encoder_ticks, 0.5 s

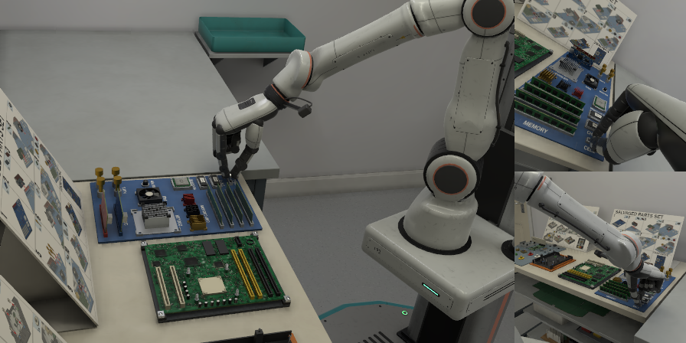R joints 58 -3 130 47 32 -83, 406 -356 37, 10 1 -100, 88 -46 8, 0, tips 22 56 176, 23 75 178, 9 64 89, -14 61 79, -31 59 72. Torso joints 357. Base. Camera 1209 690 791, -56 -66 -49, -80 60 11
2713,2013,3531,2584,2410,1107,0,22,56,176,23,75,178,9,64,89,-14,61,79,-31,59,72,357,0,0,2048

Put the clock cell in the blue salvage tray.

2714,2018,3534,2600,2404,1091,0,24,68,172,25,63,174,9,64,89,-15,61,80,-31,59,72,357,0,0,2048
